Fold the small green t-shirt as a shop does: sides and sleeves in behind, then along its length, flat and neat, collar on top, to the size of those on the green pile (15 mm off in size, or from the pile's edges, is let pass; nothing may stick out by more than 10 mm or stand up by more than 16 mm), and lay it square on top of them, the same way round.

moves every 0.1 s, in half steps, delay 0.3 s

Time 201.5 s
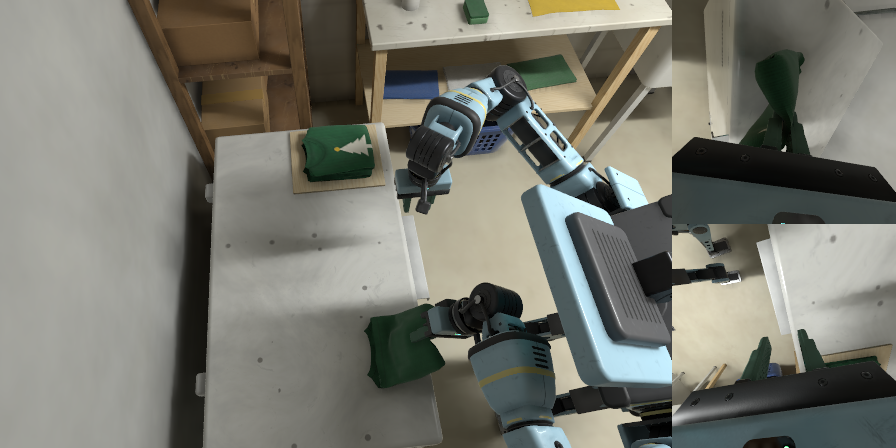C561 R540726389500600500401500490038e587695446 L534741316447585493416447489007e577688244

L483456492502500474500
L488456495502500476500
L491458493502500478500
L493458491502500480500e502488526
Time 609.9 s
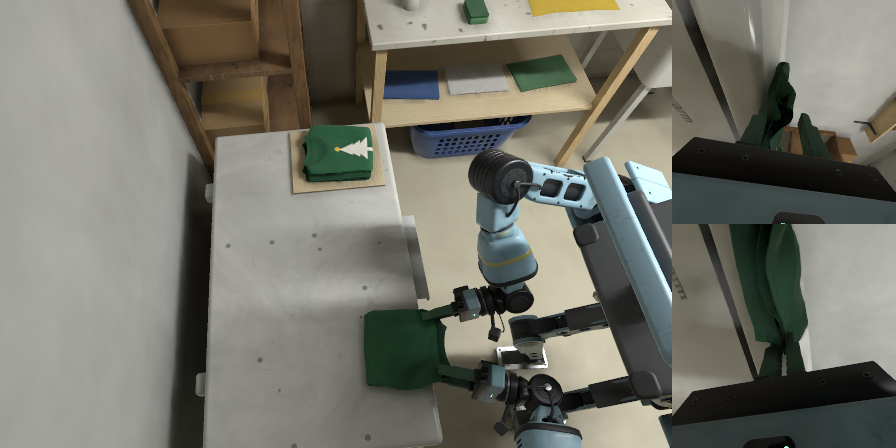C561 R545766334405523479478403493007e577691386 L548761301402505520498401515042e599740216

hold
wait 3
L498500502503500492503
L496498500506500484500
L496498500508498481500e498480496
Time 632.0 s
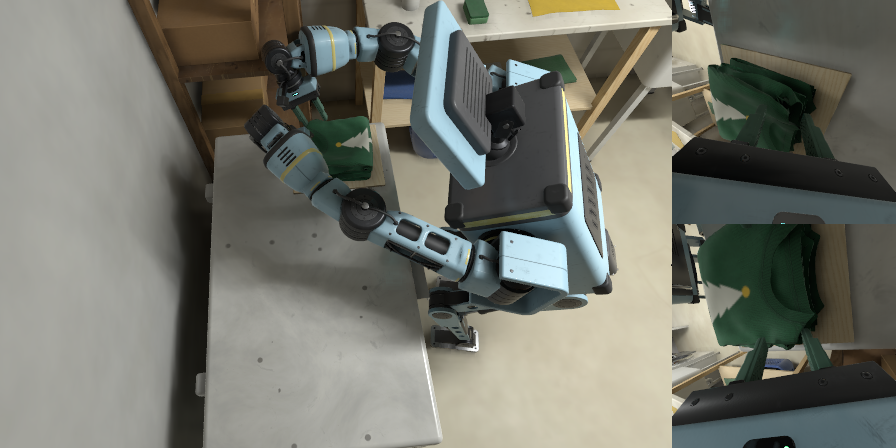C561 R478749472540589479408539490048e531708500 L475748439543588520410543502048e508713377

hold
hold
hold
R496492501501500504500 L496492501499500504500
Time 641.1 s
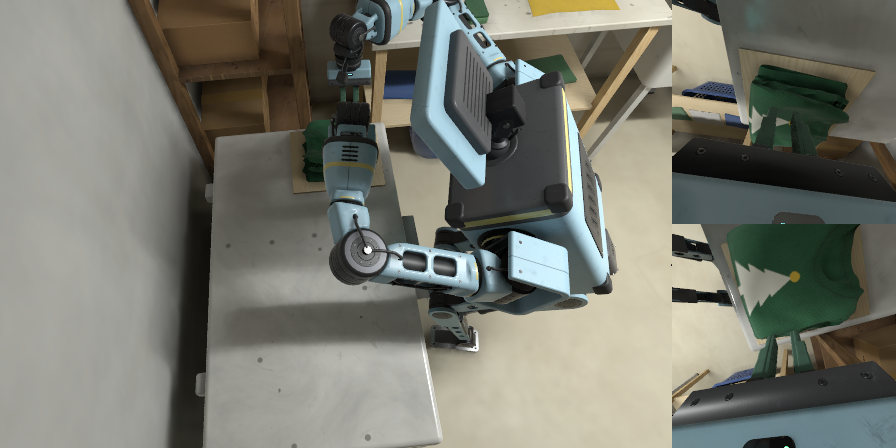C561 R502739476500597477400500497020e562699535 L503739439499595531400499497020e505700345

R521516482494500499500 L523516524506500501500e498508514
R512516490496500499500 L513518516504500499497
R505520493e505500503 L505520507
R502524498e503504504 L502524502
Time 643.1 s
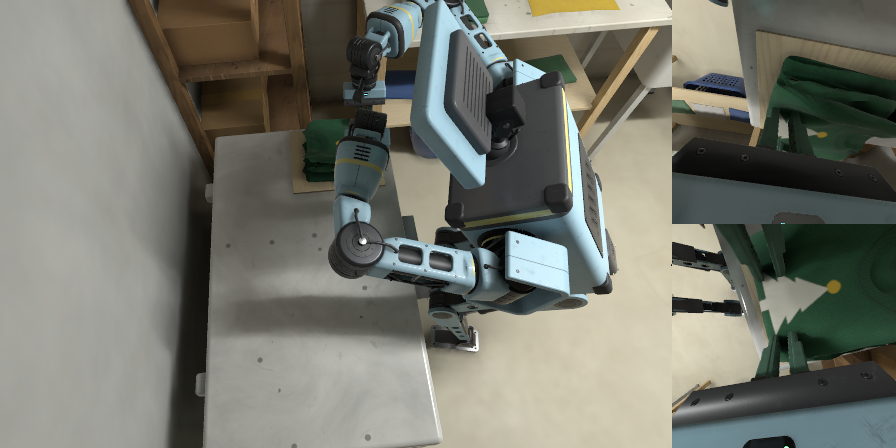C561 R511751469501596471400500497013e566705539 L511751448499593537400500497014e504704351

R500470500 L500470500
R500476500 L502476500
R500486500 L500488500
hold
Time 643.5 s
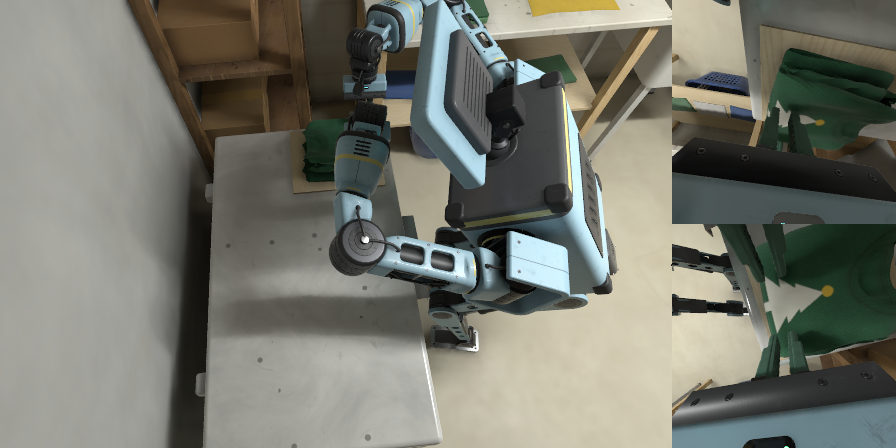C561 R511744469501596471400500497013e566703539 L511744448499593537400500497014e504702351

hold
hold
R494494503502500500505 L495494497498500500503
R487488508502500500508e497486492 L489488494494500499507
R480484512504500499500 L482482491488500500500
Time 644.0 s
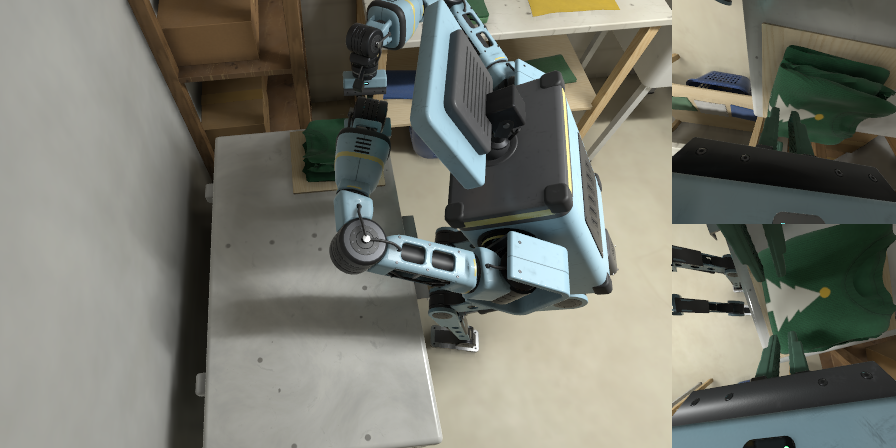C561 R511742469501596471400500497013e566702538 L511742448499593537400500497014e505701351

R473480517506500501504 L476480488484500501504e509478517
R467480518506500501500 L467480486482500499500e511474518
R460480517506500501504 L460482483482500499503e510480521
R456484516508500501500 L456486483482500499500
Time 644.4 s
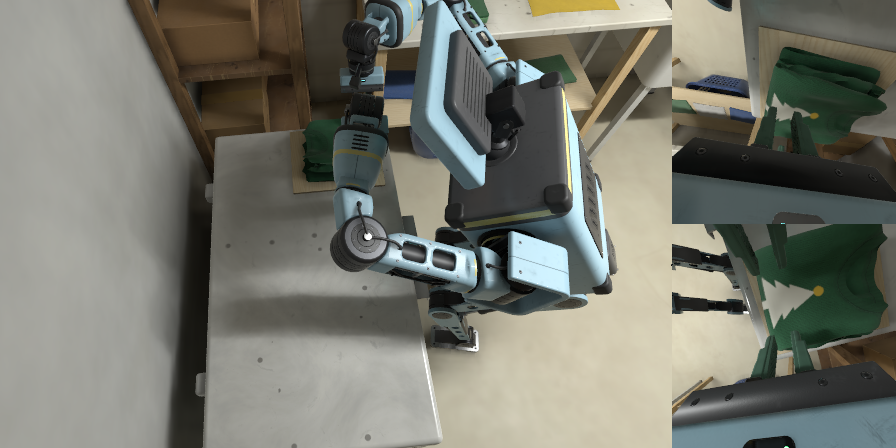C561 R509739471501596473400500497021e565699537 L509739446499595532400500497021e505699353

R454486516508500501503 L457488485482500501504
R456490514506500501500 L459490487484500501500
R461492511506500501504 L461492489486500500504
R471494507 L470496491490500500500
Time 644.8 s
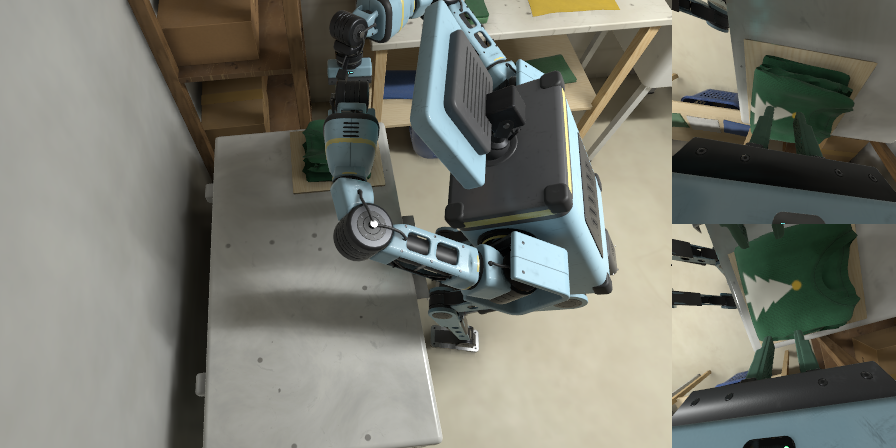C561 R500735474501598478400500497029e560697533 L501735443500598519400501497028e507695357

R478498504502500500500 L479500496492500501500
R488500502502500500500 L489500498
hold
L500500500
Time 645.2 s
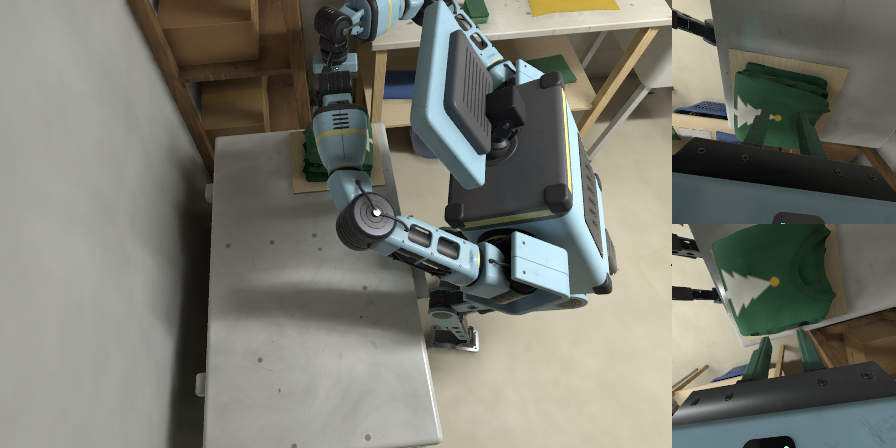C561 R492733477501598482400500497036e555696528 L493733440500600509400501498036e509694362

hold
L498502500500500500496
L484504501
L472508501498500500496
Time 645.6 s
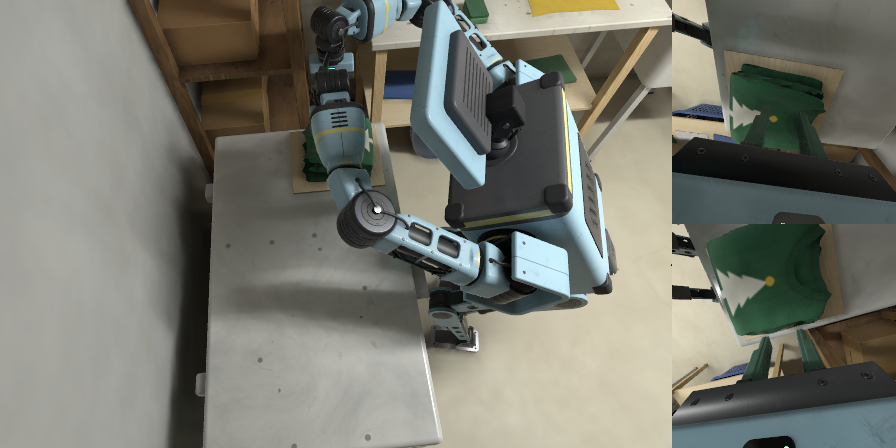C561 R490733477501599483400500497036e554695527 L491733440500600507400500498036e509694363

L464518500496500499500
L461524499496500499497
L465530498496500501500
L474534501496500501496
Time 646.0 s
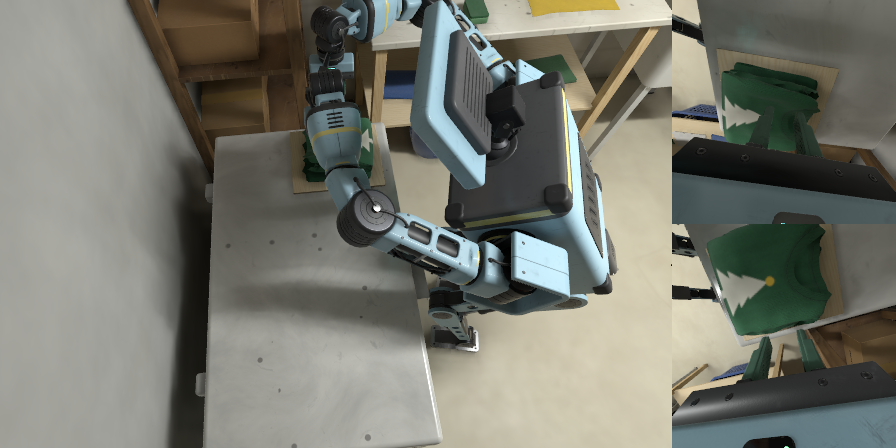C561 R490733477501599483400500497036e554695527 L487735440500600506400500498029e509695364

L482532501496500501500e500510510
L488530500
L494528499
L498528498
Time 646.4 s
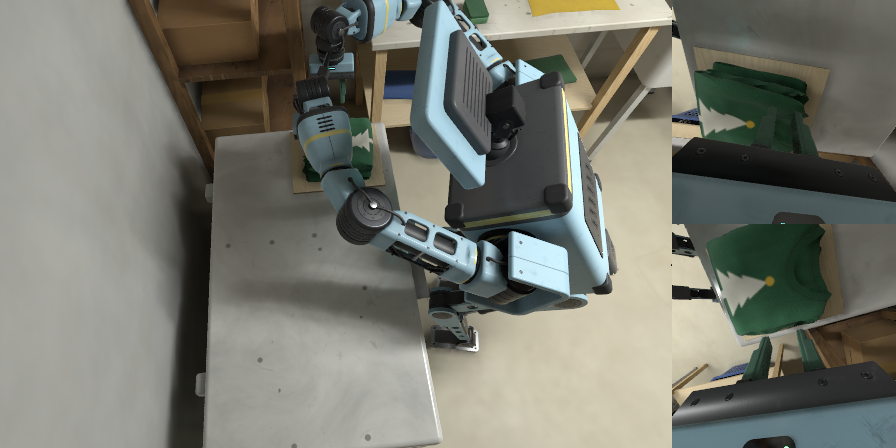C561 R490733477501599483400500497036e554695527 L480741440500600503400500498022e508699368

L500524500
L500522500
L500520500
L500518500
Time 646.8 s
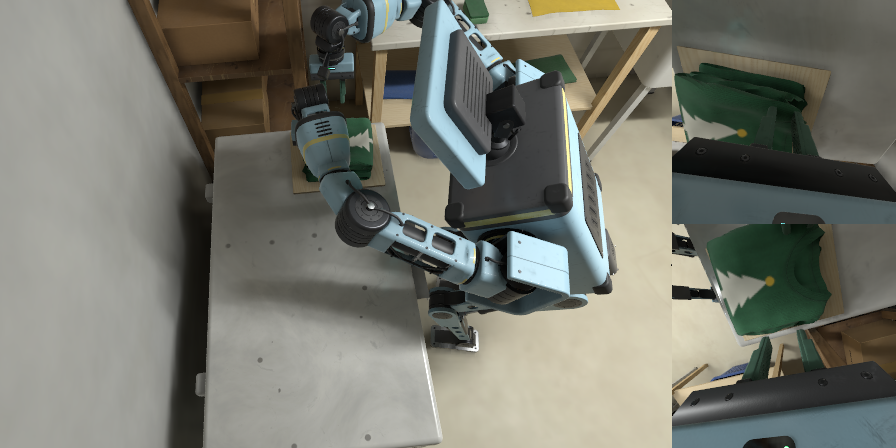C561 R490733477501599483400500497036e554695527 L479748440500600502400500498022e507702368

L500514500
L500510500
hold
hold
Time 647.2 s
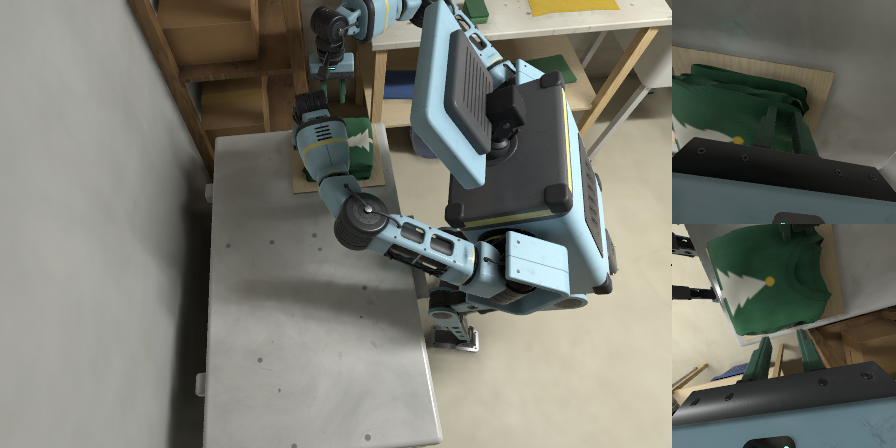C561 R490733477501599483400500497036e554695527 L479752440500600502400500498022e506704367

L500496500
L500490500
L500482500
L500476500
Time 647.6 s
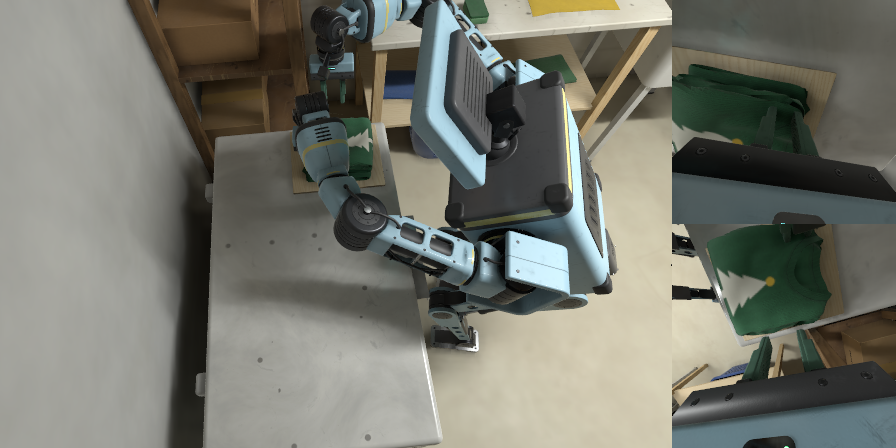C561 R490733477501599483400500497036e554695527 L479753440500600502400500498022e506705367

L500472500
L500468500e509478503
L499466494
L498470488502498500500
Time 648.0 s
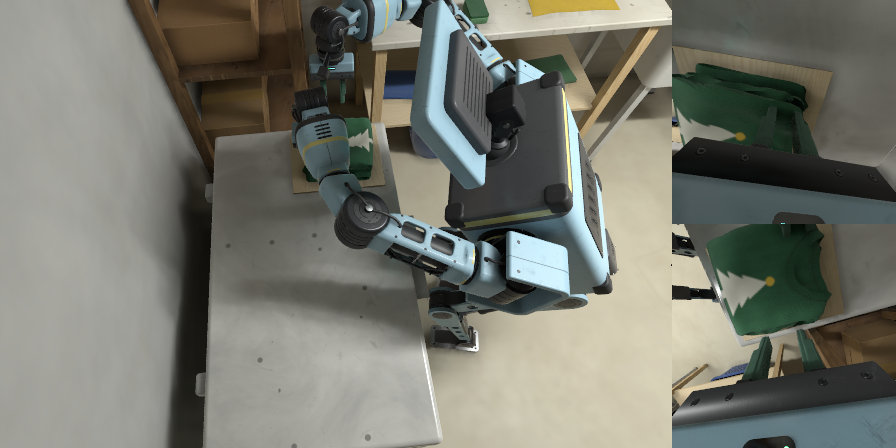C561 R490733477501599483400500497036e554695527 L479747440500600502400500498022e507703368

L498478478504498501500
L499488470506500501500
L498494468
L499498470504500499500
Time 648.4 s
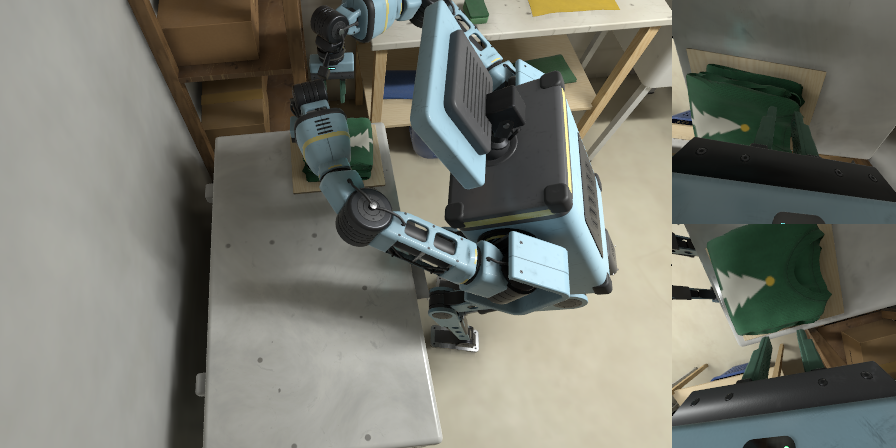C561 R490733477501598483400500497036e554695527 L479742438500600503400500497022e508699367

R500500500 L499500482
L499500494
hold
hold
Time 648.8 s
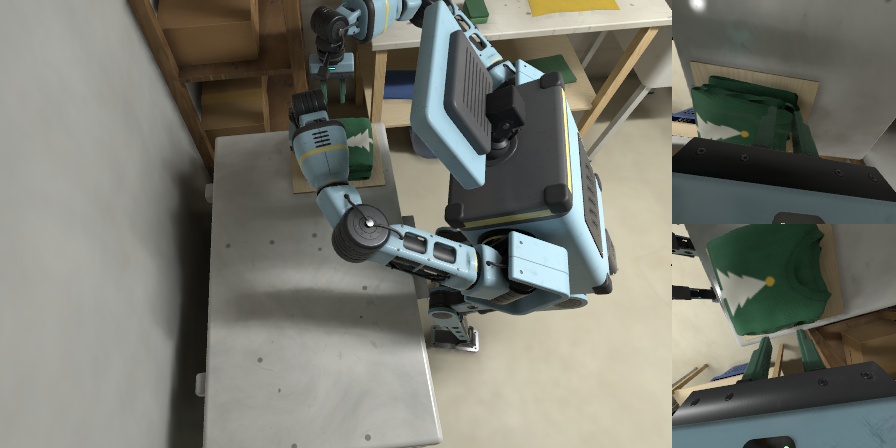C561 R490733477501598483400500497036e554695527 L479740431500600507400500497022e506699358

L502508498502500500500
L503516493504500499503
L501522492506500499500
L501526494506500501500
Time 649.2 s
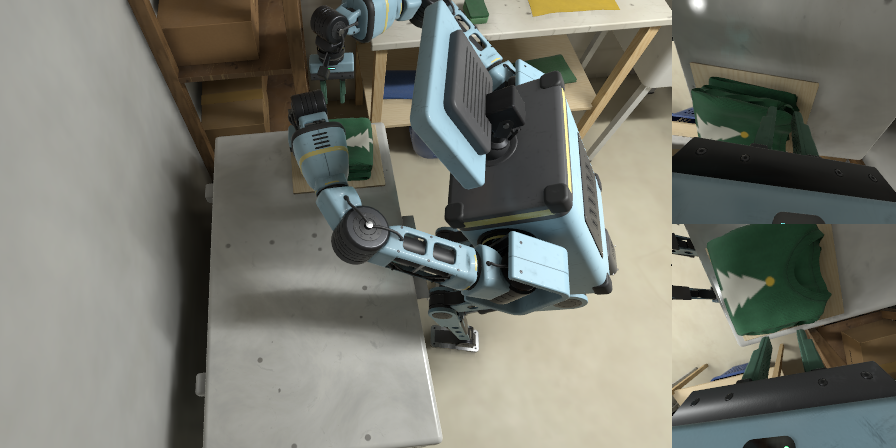C561 R490733477501599483400500497036e554695527 L479740431500600507400500497022e506699357

L503530495508500501500e494512475
L503534495508500501500
L499532496508500501500
L500530498508500499503
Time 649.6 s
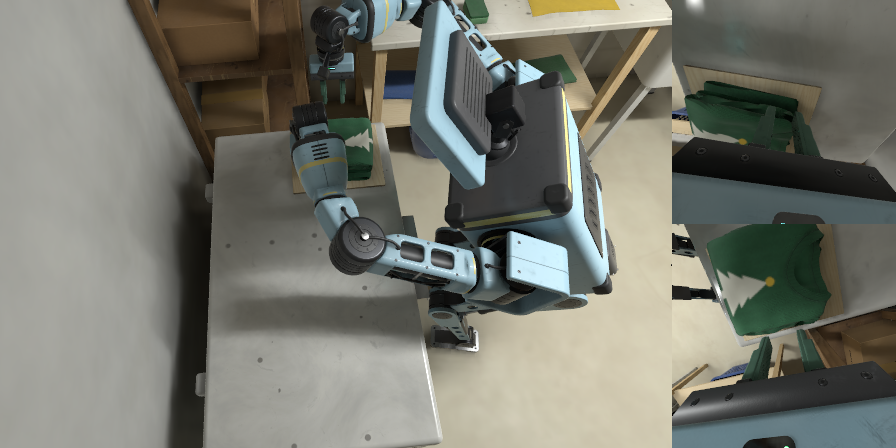C561 R490733477501599483400500497036e554695527 L479746430499599511400500497025e504702352

L500524500506500499500
L500518502504500501500
L501512506
L499504508
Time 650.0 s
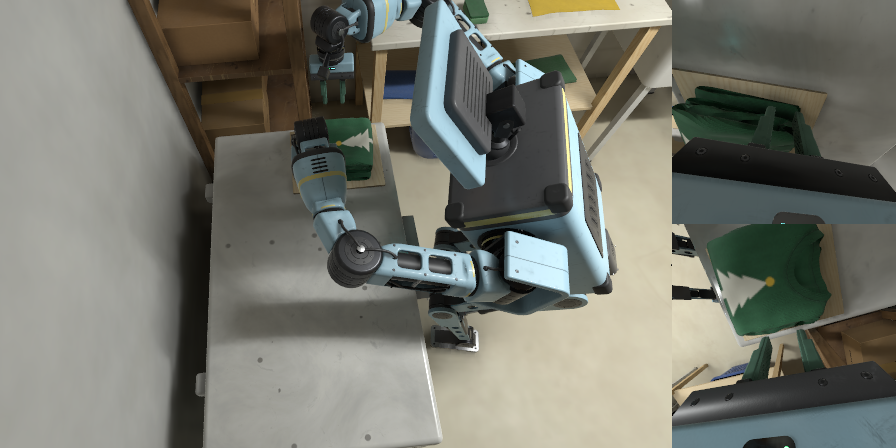C561 R490733477501599483400500497036e554695527 L479753429500598517400500497028e503706347

L500500512
L500500514
L498500514
L498500514
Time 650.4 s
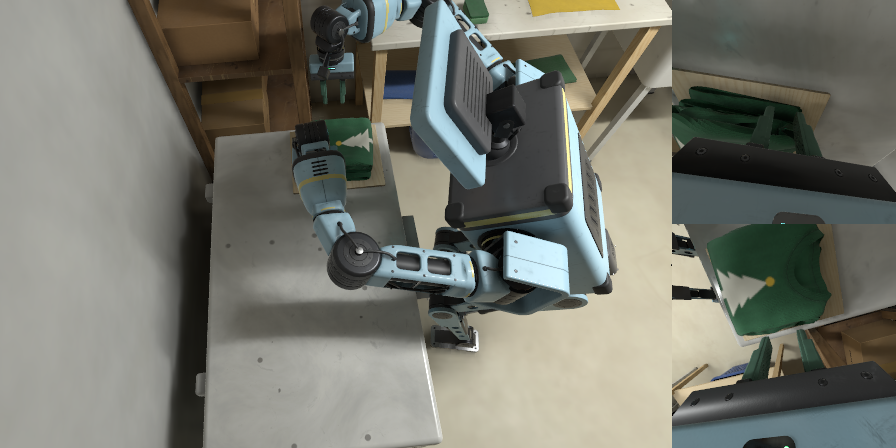C561 R490733477501599483400500497036e554695527 L479755431499598519400500497028e503708347

L500500512
L500500510
L500500510
L499500508
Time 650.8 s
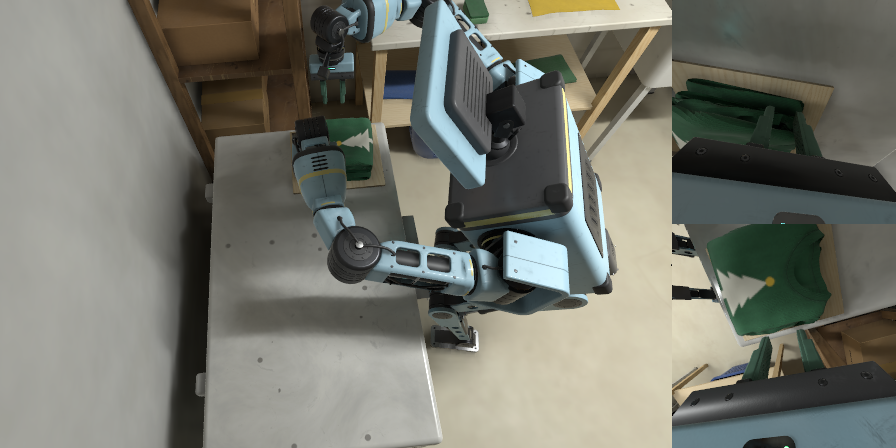C561 R490733477501599483400500497036e554695527 L479755434499598519400500497028e503708350

L501500504
hold
L499500496
L500500490
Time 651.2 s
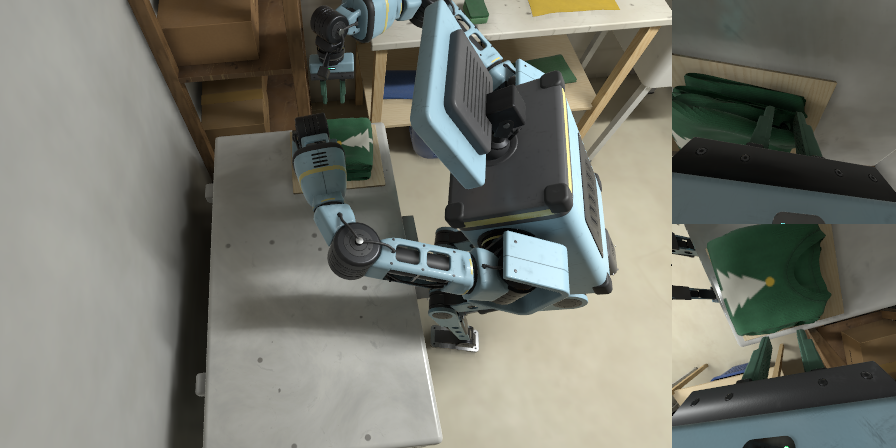C561 R490733477501599483400500497036e554695527 L479755436499598519400500497028e503708352

L502500486e500496486
L501500482e500494480
L500500480e500496478
L500498478
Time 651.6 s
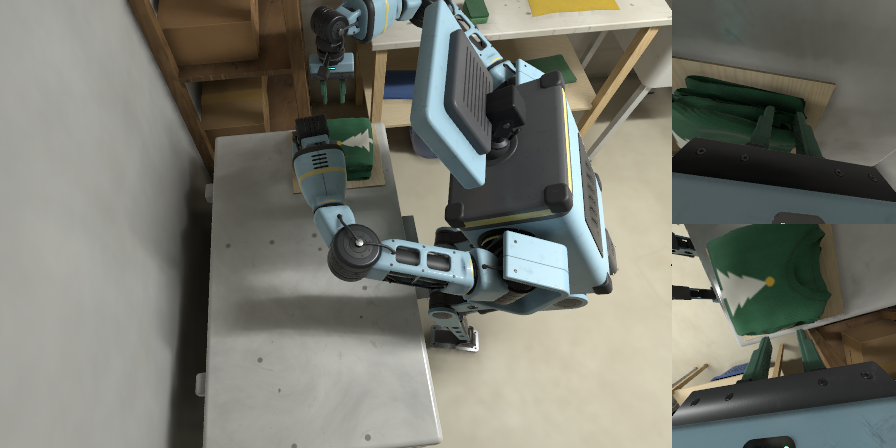C561 R490733477501599483400500497036e554695527 L479755434499598519400500497028e503708351

L501490482498500498500
L502478486494500499500
L505468491490500500500
L505462495488500500500
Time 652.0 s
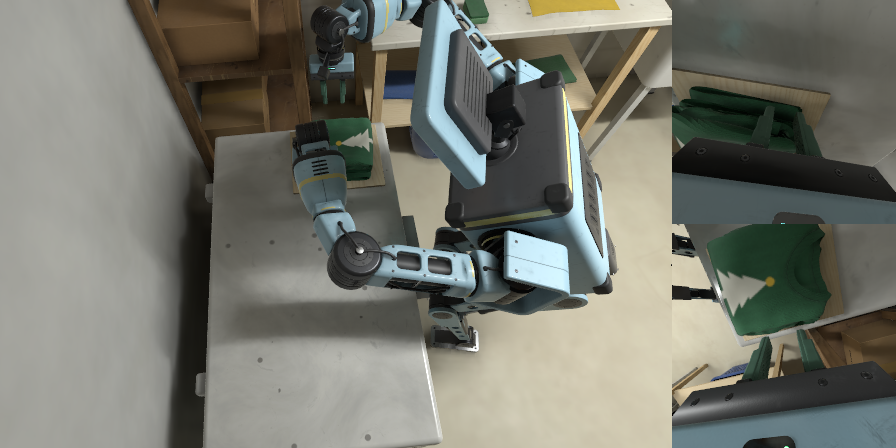C561 R490733477501599483400500497036e554695527 L479754430499598518400500497028e503707347

L506458499488500500500
L506460501490500500500
L507466505492500499500
L507474507494500499500
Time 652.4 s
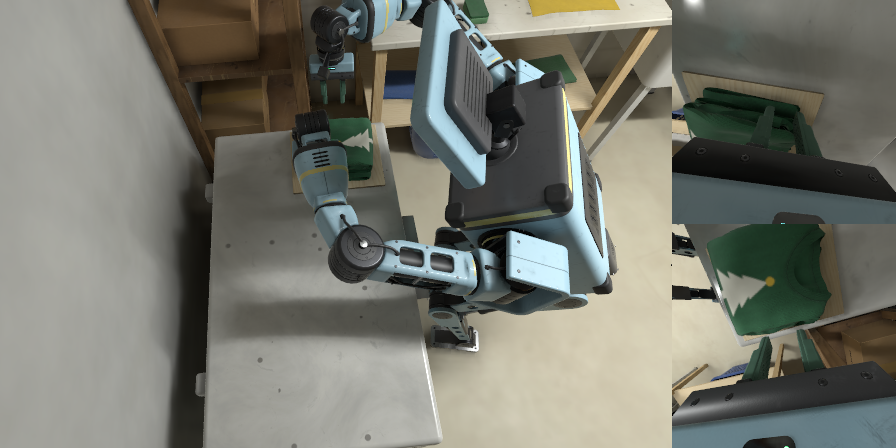C561 R490733477501599483400500497036e554695527 L480747428499599511400500497028e504703348

L503486504
L500496502498500500500
hold
L500500500
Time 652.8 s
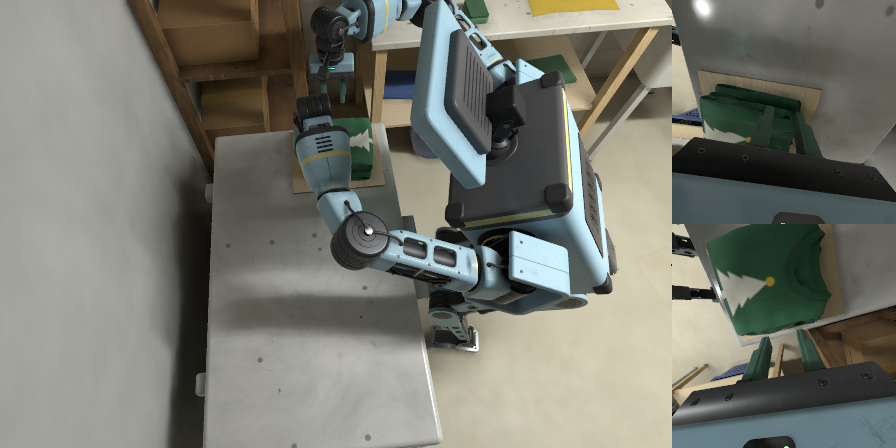C561 R490733477501599483400500497036e554695527 L482740429500600506400500497028e505699353

R500500502
R507504505 L502504500e502496498
R512510510500500500497 L506510499502500500503e501496492
R517516517 L508514499e498502490
R522522519502500500496 L508516501502500500500
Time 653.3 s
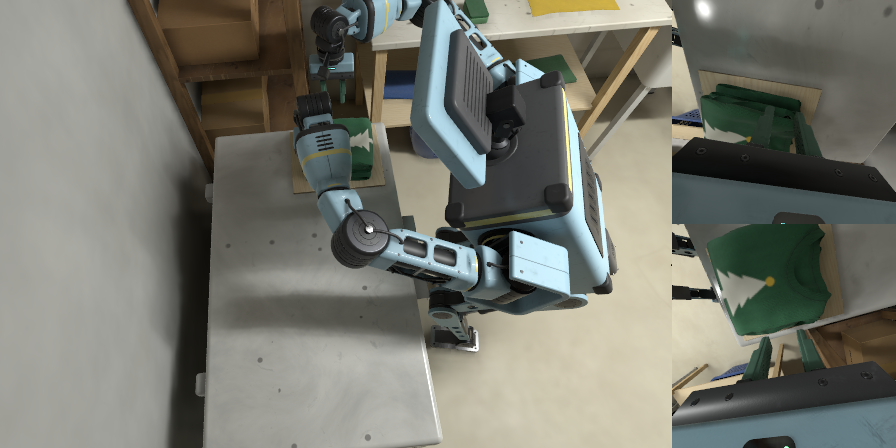C561 R491733477501599483400500497036e555696528 L482740429500600505400500497028e506698354

R522526519 L510520500504500499500
R519528517 L510522500
R516532511 L506524501502500500500
R516534507500500500496 L504526501502502500503
